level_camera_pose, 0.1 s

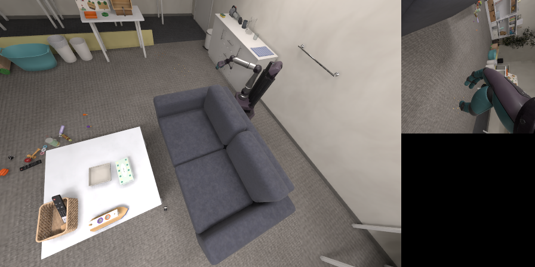R 443 1164 1723, -11 85 52, -92 10 -37, 41, tips 15 19 124, 23 75 125, 6 75 125, -10 40 66, -21 39 59. Base. Camera 1864, 14 87 48, 99 -16 0
R611791681489585552408510463041t500500500i500500500m500500500r500500500l500500500 B500500500

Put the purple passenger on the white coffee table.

Rt500499500 B541448513
